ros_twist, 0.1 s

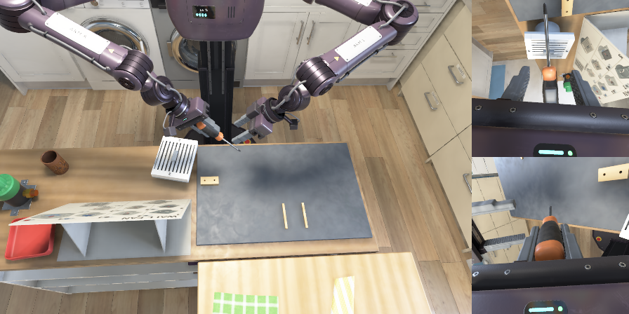R 410 -25 257, 7 63 -77, -6 -77 -63, 29. L 418 55 260, -2 -67 -74, 98 -17 12, 58. Base. Camera 916 -11 1000, -48 6 -87, 6 100 4

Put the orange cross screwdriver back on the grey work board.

right_twist: {linear: {x: 0.024, y: 0.041, z: -0.046}, angular: {x: 0.08, y: 0.00, z: 0.21}}
right_gripper: {position: 0.000}
left_twist: {linear: {x: 0.001, y: 0.026, z: 0.008}, angular: {x: -0.12, y: 0.34, z: 0.41}}
left_gripper: {position: 0.058}
cmd_vel: {linear: {x: 0.000, y: 0.000}, angular: {z: 0.00}}
